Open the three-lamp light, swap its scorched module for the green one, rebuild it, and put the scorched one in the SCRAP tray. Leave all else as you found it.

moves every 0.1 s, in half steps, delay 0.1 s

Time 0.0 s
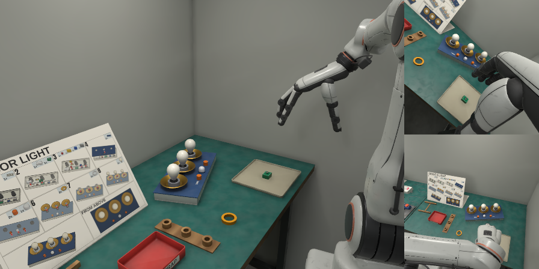C522 R582582476501600501409501541136t521485675i530648677m506649678r482650673l460647646e584506368

hold
R500490494
R500476485
R503456473
R504440465
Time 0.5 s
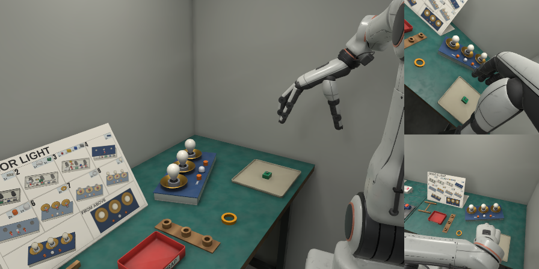C522 R582579474501600501409500541136t521485675i530648677m506649678r482650673l460647646e583506367

R505426457
R506416448
R508408445
R507408447
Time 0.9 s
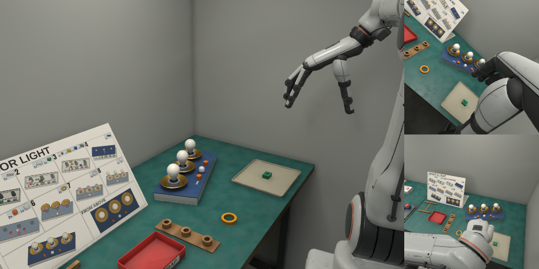C522 R584562464501600502409500541136t521484675i530648677m506649678r482650673l460647646e580507358

R506410448
R506414448
R506422455
R505436463
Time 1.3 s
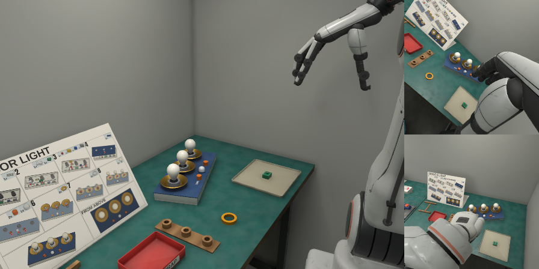C522 R585542452501600502409500541136t521484675i530648677m506649678r482650673l460647646e577508352

R503450471
R502462479
R501478487
R500492496
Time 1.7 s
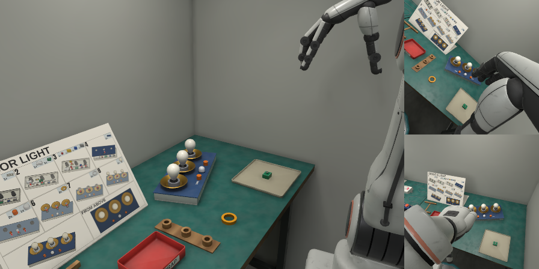C522 R586532446501600501409500541136t521484675i530648677m506649678r482650673l460647646e575508351

hold
hold
hold
R500492500e500492500
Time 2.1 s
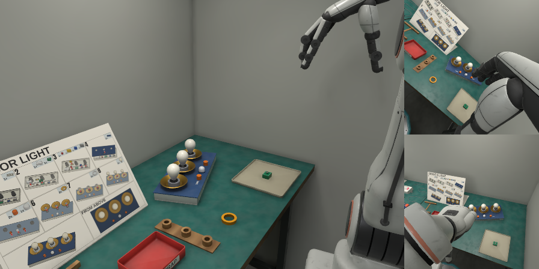C522 R586532446501600501409501541136t521484675i530648677m506649678r482650673l460647646e575508352

R500478500e500480500
R500466500e500466500
R498456499e500460500
R498448499e503458503
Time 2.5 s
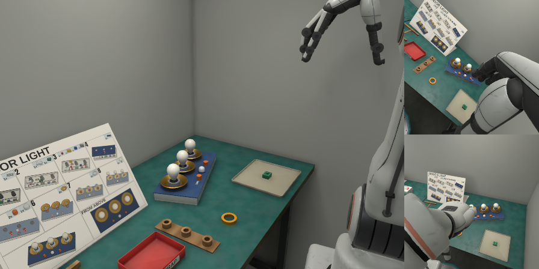C522 R586526446501600500409501541136t521484675i530648677m506649678r482650673l460647646e575504352

R500450500e501458503
R499458502e500458500
R499462502e500458500
R498460499e498460499
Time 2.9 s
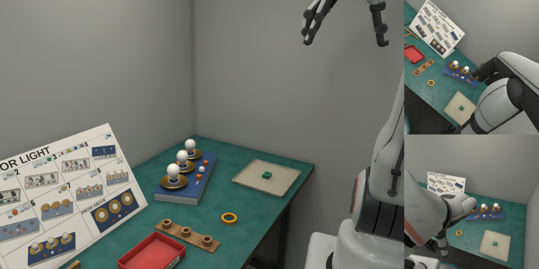C522 R586516446501600500409501541136t521484675i530648677m506649678r482650673l460647646e576495352

R498460499e498460499
R500458500e500460500
R500460500e500460500
R500460500e498460499
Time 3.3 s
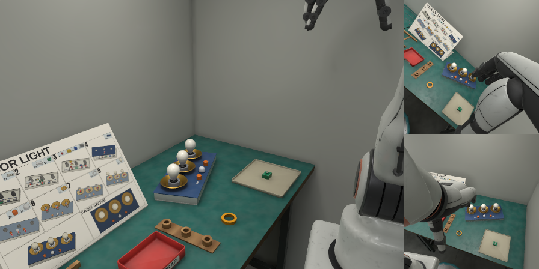C522 R586507446501600500409501541136t521484675i530648677m506649678r482650673l460647646e576486352

R498460499e499460497
R498460499e499460497
R498466499e499460497
R500478500e498466495
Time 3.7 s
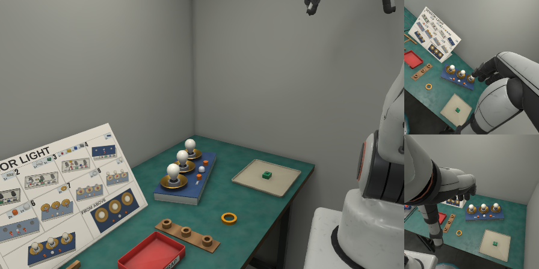C522 R586498446501600500409501541136t521484675i530648677m506649678r482650673l460647646e576477352

hold
hold
hold
hold
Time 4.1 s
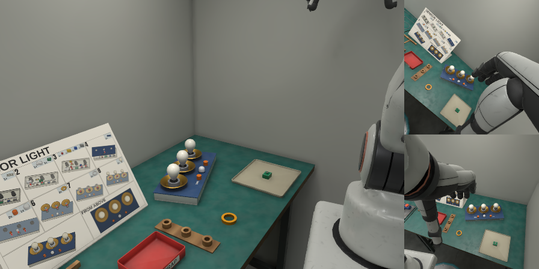C522 R586497446501600500409501541136t521484675i530648677m506649678r482650673l460647646e575472352

hold
B500499500
B501493500
B502481500
B504467500
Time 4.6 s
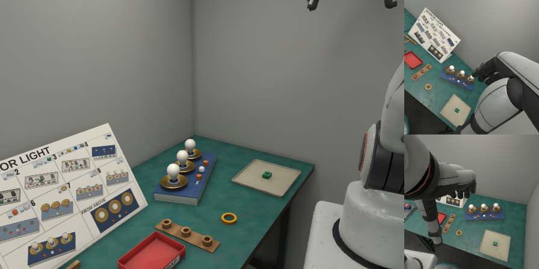C522 R586496446501600501409501541136t521484675i530648677m506649678r482650673l460647646e576472353

B505454500
B506446500
B507441500
B507440500
